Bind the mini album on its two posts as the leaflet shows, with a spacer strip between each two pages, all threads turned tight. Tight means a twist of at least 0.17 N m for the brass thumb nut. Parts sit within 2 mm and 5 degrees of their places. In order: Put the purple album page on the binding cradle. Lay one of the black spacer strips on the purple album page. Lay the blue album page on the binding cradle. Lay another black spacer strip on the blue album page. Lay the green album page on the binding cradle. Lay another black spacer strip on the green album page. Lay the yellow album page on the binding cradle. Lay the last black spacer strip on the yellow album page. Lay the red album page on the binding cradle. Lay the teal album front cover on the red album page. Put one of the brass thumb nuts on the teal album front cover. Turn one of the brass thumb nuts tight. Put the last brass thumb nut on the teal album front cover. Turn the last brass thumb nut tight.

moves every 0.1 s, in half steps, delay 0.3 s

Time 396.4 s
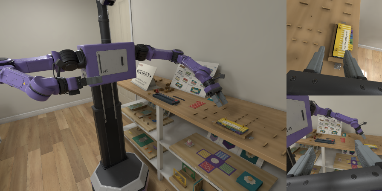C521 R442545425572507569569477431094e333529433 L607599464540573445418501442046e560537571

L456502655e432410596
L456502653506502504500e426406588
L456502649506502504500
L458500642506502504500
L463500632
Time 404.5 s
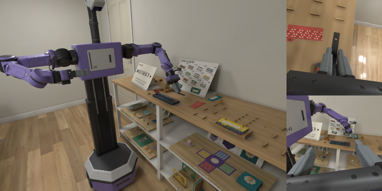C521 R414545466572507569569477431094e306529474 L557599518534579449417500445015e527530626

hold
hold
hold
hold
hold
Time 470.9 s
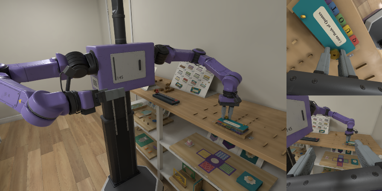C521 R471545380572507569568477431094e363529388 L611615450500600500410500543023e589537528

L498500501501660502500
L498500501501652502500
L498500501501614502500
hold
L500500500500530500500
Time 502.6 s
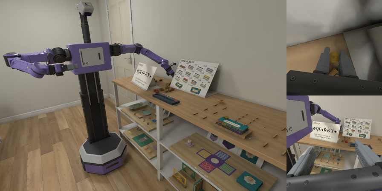C521 R380545519572507569568477431094e271529527 L579612670557582508514500401024e477530697

L435384435
L450398411
L464414390
L472438370
L477458358501502502500
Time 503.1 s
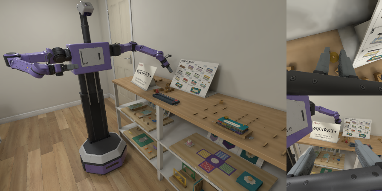C521 R380545519572507569568477431094e271529527 L566589663557582508513500401024e466524704

L477484352
L477504352500504500500
L475520353500506500500
L474530355500508500500
L473534359
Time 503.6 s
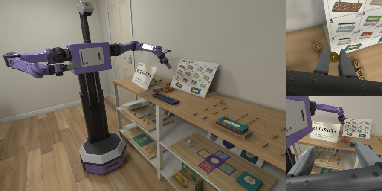C521 R380545519572507569568477431094e271529527 L561579638557582508513500401024e477525697

L474536363500506500500
L475534373499506498500
L479532385499506498500
L480528401
L483522415498504501500
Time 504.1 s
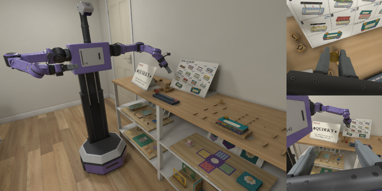C521 R380545519572507569568477431094e271529527 L556585612557582506509501400024e490528682

L488514443
L493508466
hold
hold
hold
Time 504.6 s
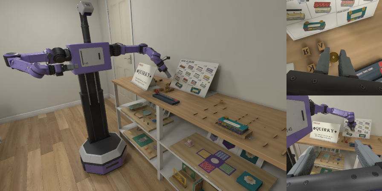C521 R380545518572507569568477431094e271529527 L553589595557582504507500400024e496531671

hold
hold
B503500500
B509500500
B516500500
B523500500
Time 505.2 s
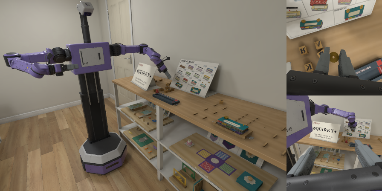C521 R380545518572507569568477431094e271529527 L553590594557582503506500400024e496531671

B530500500
B536500500
B542500500
B548500500
B554500500
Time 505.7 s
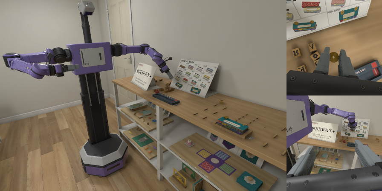C521 R386545510572507569568477431094e278529516 L558590585557582503506500400024e503531660

B559500500
B563500500
B567500500
B570500501
B573500501
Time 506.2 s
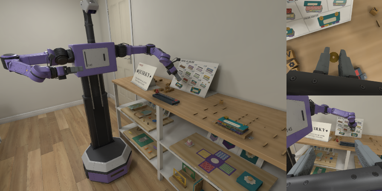C521 R400545488572507569568477431094e293529493 L573590563557582503506500400024e519531637

B575500500
B577500500
B578500500
B579500500
B578500500
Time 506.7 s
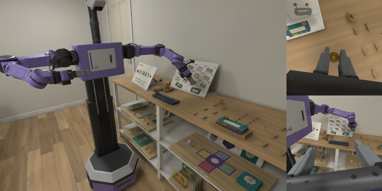C521 R420545457572507569568477431094e314529462 L593590532557582503506500400024e539531606

B577500500
B576500501
B574500500
B571500500
B567500500
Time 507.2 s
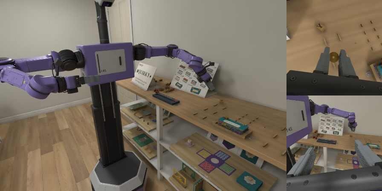C521 R442545424572507569568477431094e336529429 L615590499557582504506500400024e561531573

B564500501
B559500500
B554500500
B549500500
B544500500
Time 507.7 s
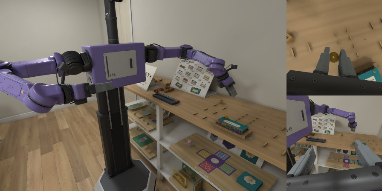C521 R462545395572507569568477431094e354529401 L634590470557582504507500400024e579531545

B537500500
B531500500
B524500500
B517500500
B510500500
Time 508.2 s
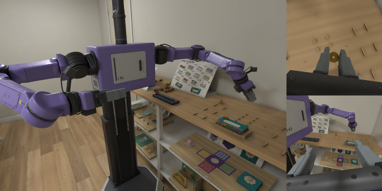C521 R474545376572507569569477431094e366529383 L647590451557582504507500400024e591531528

hold
hold
hold
hold
hold
